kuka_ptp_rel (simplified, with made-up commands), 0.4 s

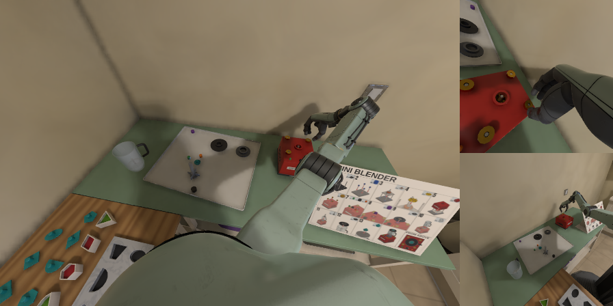R joints 73 69 37 33 -88 -60, 418 -701 179, 0 0 -100, 99 -16 0, 31, tips 19 31 149, 31 81 150, 8 81 150, -13 48 80. Torso joints 602. Base. Head -29 49. Camera 98 -38 729, 57 -31 -76, -48 -88 0

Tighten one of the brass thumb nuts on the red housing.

PTP_REL {A1 -0.01, A2 0.06, A3 -0.05, A4 0.00, A5 0.00, A6 0.01}
SET_torso({t1 -9.6})
